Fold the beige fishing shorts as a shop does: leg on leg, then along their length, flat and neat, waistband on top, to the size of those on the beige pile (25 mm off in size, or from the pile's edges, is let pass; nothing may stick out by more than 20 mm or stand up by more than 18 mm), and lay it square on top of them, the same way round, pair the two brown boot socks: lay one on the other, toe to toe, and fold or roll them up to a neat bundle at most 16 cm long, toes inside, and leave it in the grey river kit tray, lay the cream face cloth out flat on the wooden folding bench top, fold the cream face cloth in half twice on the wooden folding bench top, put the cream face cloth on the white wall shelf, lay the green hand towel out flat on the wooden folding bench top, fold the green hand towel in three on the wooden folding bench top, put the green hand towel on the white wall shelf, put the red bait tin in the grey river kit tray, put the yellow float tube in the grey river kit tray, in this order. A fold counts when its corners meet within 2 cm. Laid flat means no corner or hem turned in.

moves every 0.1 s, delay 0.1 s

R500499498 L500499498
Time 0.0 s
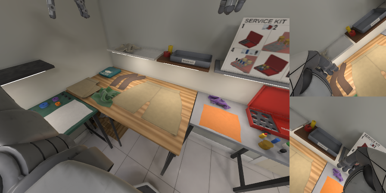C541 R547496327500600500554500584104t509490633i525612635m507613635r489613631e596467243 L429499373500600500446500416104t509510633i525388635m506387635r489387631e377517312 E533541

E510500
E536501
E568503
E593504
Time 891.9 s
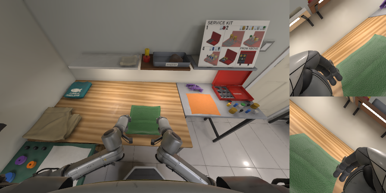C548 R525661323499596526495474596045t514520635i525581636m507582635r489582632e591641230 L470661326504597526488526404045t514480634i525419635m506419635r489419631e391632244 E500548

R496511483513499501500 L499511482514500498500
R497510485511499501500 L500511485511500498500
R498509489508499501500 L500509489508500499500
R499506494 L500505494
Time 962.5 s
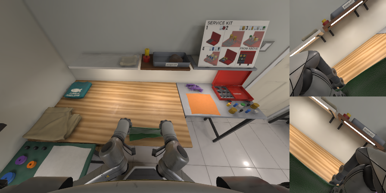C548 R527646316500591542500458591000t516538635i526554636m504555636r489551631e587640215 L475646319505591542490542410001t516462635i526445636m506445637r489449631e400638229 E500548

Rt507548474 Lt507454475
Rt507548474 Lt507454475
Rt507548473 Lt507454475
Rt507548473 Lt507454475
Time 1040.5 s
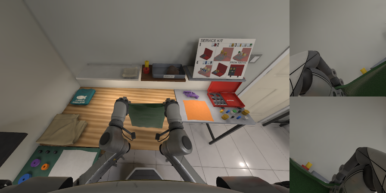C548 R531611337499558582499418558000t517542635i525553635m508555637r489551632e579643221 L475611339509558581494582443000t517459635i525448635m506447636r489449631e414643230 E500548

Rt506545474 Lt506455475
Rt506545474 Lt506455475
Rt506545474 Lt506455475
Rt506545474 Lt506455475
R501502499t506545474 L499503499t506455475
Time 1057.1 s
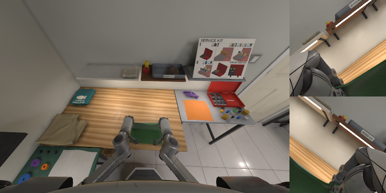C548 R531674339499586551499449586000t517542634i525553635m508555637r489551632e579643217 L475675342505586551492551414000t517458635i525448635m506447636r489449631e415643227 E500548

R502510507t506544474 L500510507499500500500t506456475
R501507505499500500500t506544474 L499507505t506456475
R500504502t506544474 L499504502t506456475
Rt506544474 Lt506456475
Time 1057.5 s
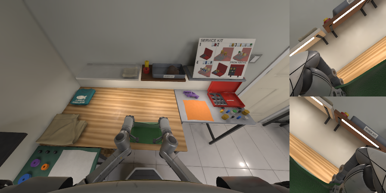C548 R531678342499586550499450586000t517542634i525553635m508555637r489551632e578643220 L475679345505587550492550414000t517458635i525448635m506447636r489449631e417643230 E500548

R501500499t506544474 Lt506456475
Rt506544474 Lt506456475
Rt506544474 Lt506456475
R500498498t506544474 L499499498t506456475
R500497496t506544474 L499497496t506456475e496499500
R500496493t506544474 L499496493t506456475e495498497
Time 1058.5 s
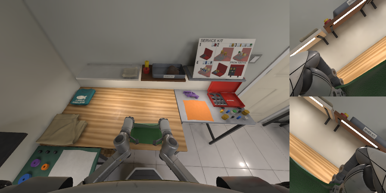C548 R531677338499587550499450587000t517542634i525553635m508555637r489551632e579643217 L475678341505587550492550414000t517458635i525448635m506447636r489449631e415643227 E500548

R500506489502501500500t506544474 L498506489t506456475
R500507489t506544474 L498506490502500500500t506456475
R500507490501500500500t506544474 L498507490t506456475
R500507490502500500500t506544474 L499508490502500500500t506456475
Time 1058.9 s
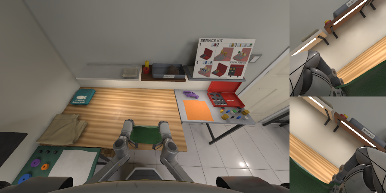C548 R531679334500585552500448585000t517542634i525553635m508555637r489551632e577642212 L475680337505585552492552415000t517458635i525448635m506447636r489449631e416642222 E500548

R500508490t506544474 L499508491t506456475
R500509490501500500500t506544474 L499508491501500500500t506456475
R500508491502500500500t506544474 L499508491502500500500t506456475
R501509491502500500500t506544474 L499509491t506456475
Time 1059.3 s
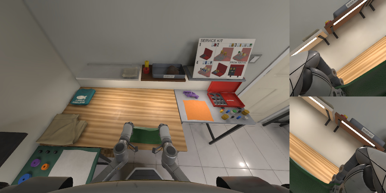C548 R530683330500584554500446584000t517542634i525553635m508555637r489551632e576641209 L475683334505584554492554416000t517458635i525448635m506447636r489449631e416642218 E500548

R501509491502500500500t506544474 L498509491502500500500t506456475
R500509491t506544474 L499509491t506456475
R500509491502500500500t506544474 L499509491502500500500t506456475
R500509492t506544474 L499509492t506456475
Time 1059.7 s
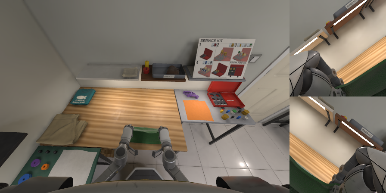C548 R530686327500583556500444583000t517542634i525553635m508555637r489551632e578641207 L474686330505583556492556418000t517458635i525448635m506447636r489449631e416641216 E500548

R500510492502500500500t506544474 L499509492502500499500t506456475
R501509492502500500500t506544474 L499510492t506456475
R500509491t506544474 L499509492502500500500t506456475
R500509491501500500500t506544474 L498509491t506456475
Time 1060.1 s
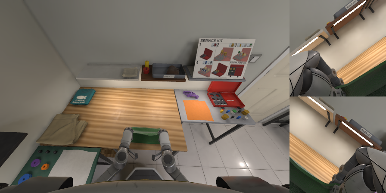C548 R530690324500581559500441581000t517542634i525553635m508555637r489551632e581640208 L474690327506581558493559419000t517458635i525448635m506447636r489449631e414641216 E500548

R500509492502500500500t506544474 L498509491501500500500t506456475
R500509492t506544474 L499509492501500500500t506456475
R501509492501500500500t506544474 L499509492502500500500t506456475
R501508493501500500500t506544474 L499507493t506456475
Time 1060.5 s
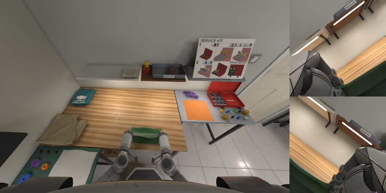C548 R530693321499579561500439579000t517542634i525553635m508555637r489551632e583640208 L474694324506580560493560421000t517458635i525448635m506447636r489449631e412640216 E500548

R500505495t506544474 L499506495t506456475
R500503497t506544474 Lt506456475
Rt506544474 Lt506456475
Rt506544474 L499501499t506456475
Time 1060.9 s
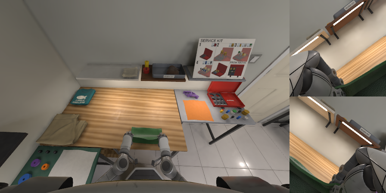C548 R530696319499579561500439579000t517542634i525553635m508555637r489551632e584639209 L474696322506579561493562422000t517458635i525448635m506447636r489449631e411640216 E500548

Rt506544474 Lt506456475
Rt506544474 Lt506456475
Rt506544474 Lt506456475
R501501498501500500500t506544474 L500501498501500500500t506456475
R501502497502500500500t506544474 L499502497502500500500t506456475
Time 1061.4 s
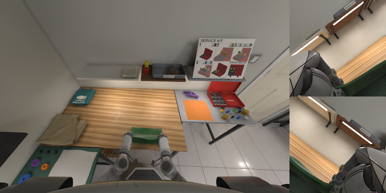C548 R529696319499579561500439579000t517542634i525553635m508555637r489551632e584639209 L474696322506579561493561421000t517458635i525448635m506447636r489449631e410640216 E500548

R501504496504500500500t506544474 L499504496503500500500t506456475
R501504495504500499500t506544474 L499505495504501499500t506456475
R500505495504500500500t506544474 L499505494505501499500t506456475
R500505495504500500500t506544474 L499505495504500500500t506456475
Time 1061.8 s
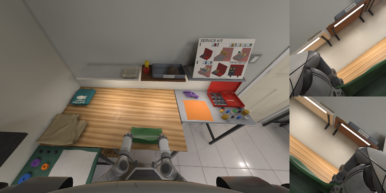C548 R530697318499576565499435576000t517542634i525553635m508555637r489551632e586639210 L474697321507576564493565424000t517458635i525448635m506447636r489449631e409640218 E500548

R501505495504500500500t506544474 L499505495504500500500t506456475
R501504495504500500500t506544474 L499504495504500500500t506456475
R501504496503500500500t506544474 L499504495503500500500t506456475
R501503497502500499500t506544474 L500503497502500500500t506456475
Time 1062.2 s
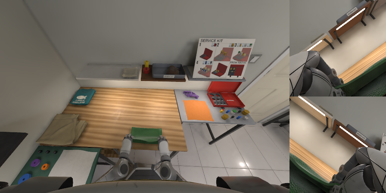C548 R529699316499572569500431572000t517542634i525553635m508555637r489551632e587640212 L473699319507572569493570428000t517458635i525448635m506447636r489449631e408640220 E500548

Rt506544474 Lt506456475
R501501499501500500500t506544474 Lt506456475
Rt506544474 L499500499t506456475
R501500499t506544474 Lt506456475
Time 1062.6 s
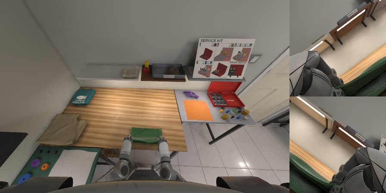C548 R529699315499571571499429571000t517542634i525553635m508555637r489551632e587640213 L473700319507571570493571430000t517458635i525448635m506447636r489449631e408640220 E500548

Rt506544474 Lt506456475
Rt506544474 Lt506456475
Rt505539479i494479489m497487492r500503500 Lt505461479i494520489m500511493r500497501
R501499501t501516492i499499498m498503497r500509500 L500499501t501484492i499499499m501495498r500486502
R501498502t497488500i501519501m499519499r500526500 L500498502t497512500i501480501m501475502r500475502
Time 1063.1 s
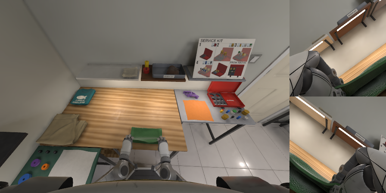C548 R529699315499571571499429571000t517542634i525554636m507555637r489552632e588640213 L473700318507571570493571430000t517458635i525447635m506447636r489449631e408640220 E500548

R501497502t496476500i500523500m501524499r500527500 L500497503t496523500i501475500m500475499r500475500
R500497501t495473501i499523499m501520500 L500497502t495527501i499477499m500479499
R500497501t498485500m500511500 L500497502t498515500r500492498
R500497502t499496500i499505500m500503500 L500497502t499504500i499496500m500497500r500497499
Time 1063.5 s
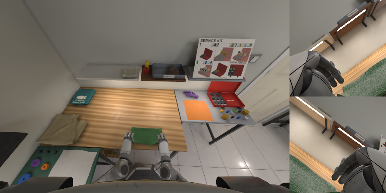C548 R530698316499571571499429571038t514524634i526576636m507578635r489579632e588640213 L473699319507571570493571430038t514476634i526423636m507422635r489421632e408640221 E500548

R500498502 L501497502
R500497502t500501500 L501498501t500499500
R500497502 L500497501
R500497501 L500497502
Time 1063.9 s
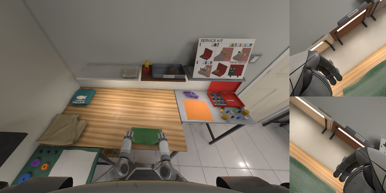C548 R530698317499571571499429571046t513519634i525581636m507581635r489581632e588640213 L473698320507571570493571430045t513480634i525419636m507418635r489419631e408640221 E500548

R500497501 L500497502
R500497502 L501497502
R500497502 L501497501
R500497502 L501497501
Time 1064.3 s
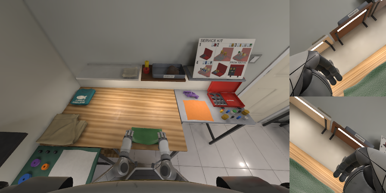C548 R530697318499571571499429571045t514520634i525581636m507581635r489581632e588640213 L473697322507571570493571430045t514480634i525419636m507419635r489419631e408640221 E500548

R500497501 L500497501
hold
R500499496 L500499497
R499500494 L500499494
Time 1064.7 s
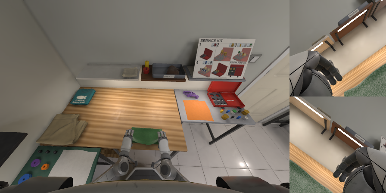C548 R529696319499571571499429571045t514520634i525581636m507581635r489581632e588640213 L474696322507571570493571430045t514480634i525419636m507419635r489419631e408640221 E500548

R499500493 L499500492
R500500493 L499500492
R500500493 L499500493
R499500493 L500500494
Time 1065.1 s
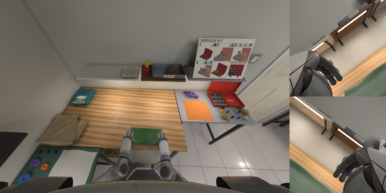C548 R529696317499571571499429571045t514520634i525581636m507581635r489581632e588639212 L473696320507571570493571430045t514480634i525419636m507419635r489419631e407639220 E500548

R499500494 L500501494
R500501494 L499502494
R500502494 L499502494
R499502494 L500502494
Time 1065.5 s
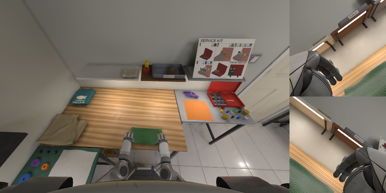C548 R529696314499571571499429571045t514520634i525581636m507581635r489581632e588639211 L473697317507571570493571430045t514480634i525419636m507419635r489419631e407639218 E500548

R499501494 L500501494
R499501493 L499501494
R500500493 L499500493
R500500493 L500500493
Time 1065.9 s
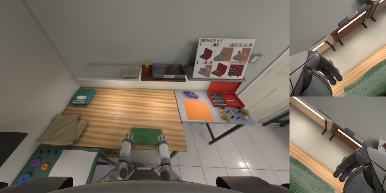C548 R529697311499570571499429570045t514520634i525581636m507581635r489581632e588638209 L473698315507571570493571430045t514480634i525419636m507419635r489419631e406638217 E500548

R500500493 L500499493
R499500494 L500499493
R499499494 L499500493
R500499495 L500500495
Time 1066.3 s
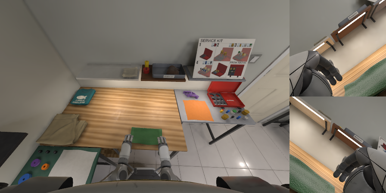C548 R529697309499571571499429571045t514520634i525581636m507581635r489581632e588638208 L473697312507571570493571430045t514480634i525419636m507419635r489419631e406638215 E500548

hold
hold
hold
R500496500498500500500 L500495500498500500500
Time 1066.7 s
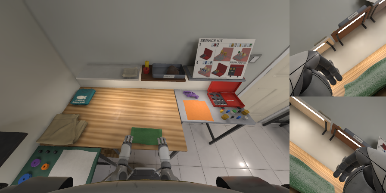C548 R529697308499571571499429571045t514520634i525581636m507581635r489581632e589638207 L473698311507571570493571430045t514480634i525419636m507419635r489419631e406638215 E500548

R499491501496499500500 L501491501496501500500
R499486502493497499500 L502486502494502501500
R500483504492496499500e499495484 L502483504492502501500
R500484506491497500500e492497483 L502484506491502501500
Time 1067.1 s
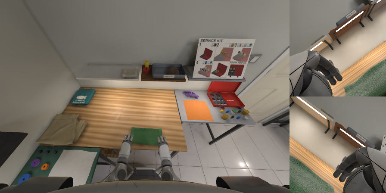C548 R528693309498576565497435576045t514520634i525581636m507581635r489581632e589637205 L473694312507576565491565425045t514480634i525419636m507419635r489419631e405637212 E500548

R499487508490499500500 L502487508490501501500e517501482
R499489510490500500500 L502489510490500501500
R500489513490500499500 L502489512490500501500
R501490515490500499500 L503490515490500502500
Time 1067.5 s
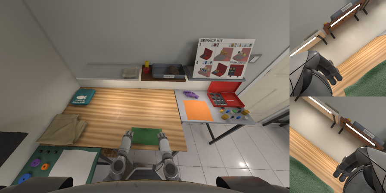C548 R528689312497585553495447585045t514520634i525581636m507581635r489581632e582636198 L474689315507585552489553416045t514480634i525419636m507419635r489419631e411637205 E500548

R501491518490500499500 L503491517490500502500
R500493521489501499500 L503493520489499502500
R500495521489500499500 L504495521489500502500
R500497518490500499500 L504497517491500502500
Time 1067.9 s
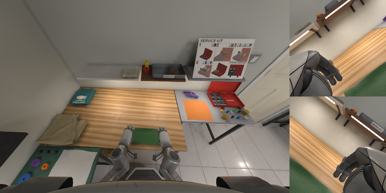C548 R528686320497592539495461592045t514520634i525581636m507581635r489581632e575639201 L475686323506592539488539409045t514480634i525419636m507419635r489419631e416640210 E500548

R500498513493500499500 L502498512493500502500
R500498506 L501498505
R500498500499500499500 L500498501
R500499498
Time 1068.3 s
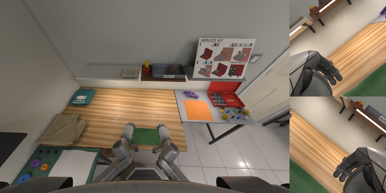C548 R528685323498595531494469595045t514520634i525581636m507581635r489581632e578641210 L476686326504595531487531406045t514480634i525419636m507419635r489419631e415642219 E500548

hold
hold
hold
hold
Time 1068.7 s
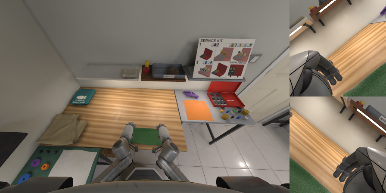C548 R528685324498595531494469595045t514520634i525581636m507581635r489581632e578642211 L476686326504595531487531406045t514480634i525419636m507419635r489419631e415642220 E500548

hold
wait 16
R501503500501500500500 L501503500
R501508500502500500500 L501508500502500499500
R501513500503500501500 L500513501503500499500
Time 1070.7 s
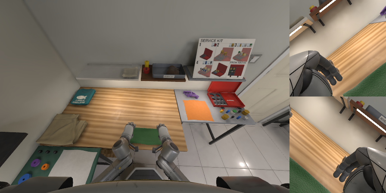C548 R528686324498595531494469595045t514520634i525581636m507581635r489581632e578642211 L476686327504595531487531406045t514480634i525419636m507419635r489419631e416642220 E500548

R501516500504500501500 L500516500504500500500
R501516500504500500500 L500516500504500500500
R501515501505500500500e492500496 L500515500505500499500
R501513501505500501500e495500498 L500513501505500499500
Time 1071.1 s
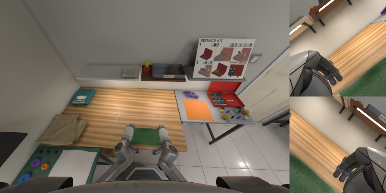C548 R529693325498593537494463593045t514520634i525581636m507581635r489581632e574642208 L476693328505593536488537408045t514480634i525419636m507419635r489419631e420643217 E500548

R501512499504500501500e498500499 L500512500504500499500
R501510499503500500500e501500501 L500510499503500500500
R500509499502500500500e504501503 L500508499502500500500
R500507499e503501503 L499507499
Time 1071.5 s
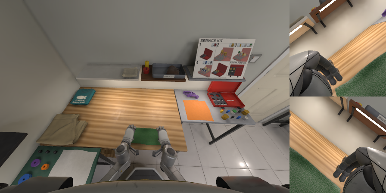C548 R529697325498591541495459591045t514520634i525581636m507581635r489581632e573642208 L476698328505591541488541410045t514480634i525419636m507419635r489419631e423643215 E500548

R500506499e501500502 L500507499
R500505499 L500505499
R500504499 L500504499
R500502500
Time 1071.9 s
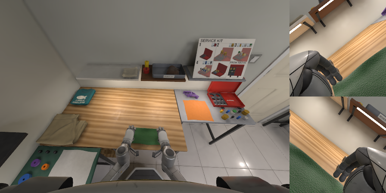C548 R529701325498591542495458591045t514521634i525581636m507581635r489581632e574642209 L476701328505591542488542410045t514480634i525419636m507419635r489419631e425643215 E500548

R500501500 L500501500
R500501500 L500501500
hold
hold
R500500498501500500500 L500500498501500500500
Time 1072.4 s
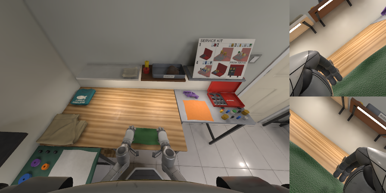C548 R529701325498591542495458591044t514521634i525581636m507581635r489581632e574642210 L476701328505591541488542410044t514479634i525419636m507419635r489419631e425643215 E500548

R500500496 L500500496
R499500493501500500500t500498501 L499501493501500499500
R499500491501500500500 L499500491501500499500t499503501
R500500490502500500500 L499500490502500500500t499504501e496498493
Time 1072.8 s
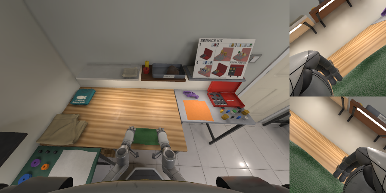C548 R529701323498590543494457590043t514523634i525581636m507581635r489581632e574642208 L476702326506590542488543410041t514476634i525419636m507419635r489419631e425643213 E500548

R500500489t499496500 L500500490t499506501
R500500490t499495500 L499500489501500500500
R499500490501500501500 L499500489501500500500t499507501
R499500490502500501500t499495500 L499500490502500500500
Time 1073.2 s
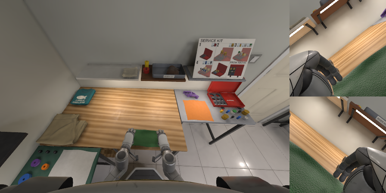C548 R528701319497589545495455589044t514522634i525581636m507581635r489581632e575640204 L476701322506590544488545411042t514477634i525419636m507419635r489419631e423641209 E500548

R499500489t499495500 L499500490502500499500t499507500
R500500490501500500500 L499501490
R500500490502500500500 L499501490501500500500t499507500
R499501490 L499500490502500500500
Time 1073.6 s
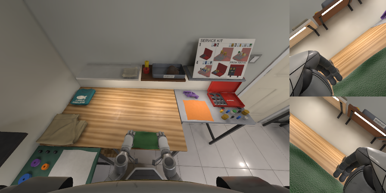C548 R528701316497589546495454588045t514521634i525581636m507581635r489581632e576639202 L476701319506589546489546412043t514479634i525419636m507419635r489419631e422641207 E500548

R499501490501500500500 L499500490
R500500490501500500500t499495501 L499501490
R500500490 L499501490501500500500
R499500490502500500500 L499501490502500500500t499507500
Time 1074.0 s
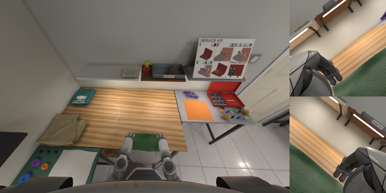C548 R528700312497588548495452588045t514521634i525581636m507581635r489581632e578638200 L475701315506588547489548413044t514479634i525419636m507419635r489419631e420639205 E500548

R499500490 L499501490
R500501490 L499501490501500500500
R500501490501500501500 L499501490501500500500t499506501
R499501490502500500500t499495500 L499500490502500499500
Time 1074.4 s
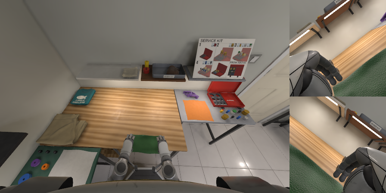C548 R528700308497587550495450587045t514521634i525581636m507581635r489581632e580637199 L475701311506587549489550414045t514480634i525419636m507419635r489419631e417638203 E500548

R499501490 L499500490
R499501492501500500500 L499501492
R500500494 L499501494501500500500
hold
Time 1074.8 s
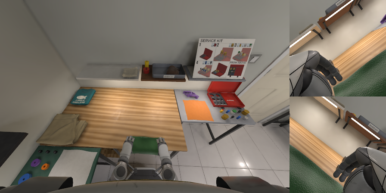C548 R527700305497586551495448586045t514520634i525581636m507581635r489581632e582636198 L475701308507586551489551415046t513481634i525419636m507419635r489419631e415637202 E500548

hold
hold
Rt500498500 Lt499504500
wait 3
R500498500t500499500 L500498500t499504500
R500495500 L500495500
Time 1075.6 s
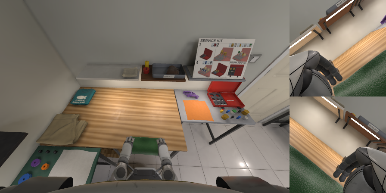C548 R527700305497586551495449586046t513519634i525581636m507581635r489581632e583636197 L475701307507586551489552415046t513481634i525419636m507419635r489419631e414637202 E500548

R500493500 L500493500t500503500
R500493500 L499493500t500501500
R500495500t500501500 Lt500499500
Rt500502500 L500498500t500497500
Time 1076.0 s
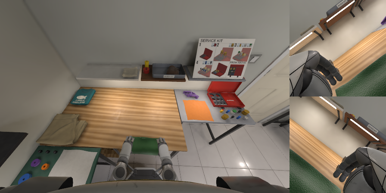C548 R527698304497586551495449586047t513518634i525581636m507581635r489581632e582635196 L474698307507586551489552415048t513483634i525419636m507419635r489419631e414636201 E500548

hold
Lt500497500
Rt500499500i500502500m500502500r500502500 Lt500501500i500498500m500498500r500497500
R500498496502500500500t499495500i500505500m500506500r500506500 L500498496502500500500t499505500i500494500m500494500r500494500
R500497492504500501500t499492500i500508500m500509500r500509500 L500497492504501500500t499508500i500491500m500491500r500491500
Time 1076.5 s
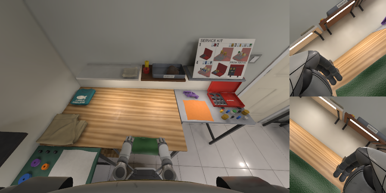C548 R527697304497586552495448585047t513519634i525582636m507582635r489583632e582635196 L475698307507585551489552415047t513481634i525418636m507417635r489417631e414636200 E500548

R499496487506500501500t498491500i500509500m500509500r500510500 L499496488506501499500t499509500i500491500m500491500r500491500
R499496484507500500500m500506500 L498496486507500499500
R499497484508500500500 L498498484508500499500
R499499484508500501500 L499499484508500499500
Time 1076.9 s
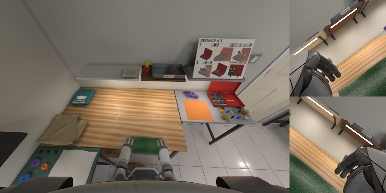C548 R527696299497580559495441580066t512510634i525592636m507592635r489593632e587634195 L474696302508580559489560420066t512490634i525408636m507408635r489407631e409635201 E500548

R499501485509500501500 L499501485508500499500
R500502485509500500500 L499502485509499499500
R499504484510500500500 L499504484510499499500
R499506483510501500500 L499506484510499499500
